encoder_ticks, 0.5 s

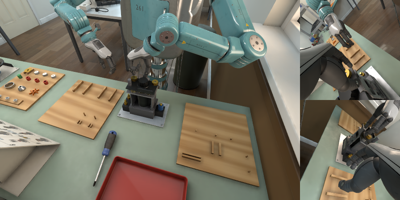R joints 58 46 -71 118 72 -58 -16, 371 -84 143, 0 0 -100, 16 99 0, 43, tips 14 18 124, 21 75 125, 4 75 125. L joints 50 43 -51 121 75 -74 -19, 380 102 191, 0 1 -100, -16 99 1, 21, tips 15 -22 124, 15 -73 125, 7 -44 74. Torso joints 349. Base. Camera 785 376 567, -59 -33 -74, -49 87 1
2704,2566,1236,3396,2871,1390,1870,43,14,18,124,21,75,125,4,75,125,2613,2540,1464,3420,2905,1211,1833,21,15,-22,124,15,-73,125,7,-44,74,349,0,0,2048

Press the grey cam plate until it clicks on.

2704,2567,1236,3396,2872,1390,1870,43,15,18,124,21,75,125,4,75,125,2659,2524,1482,3435,2937,1173,1874,24,15,-20,124,15,-73,125,7,-44,74,349,0,0,2048
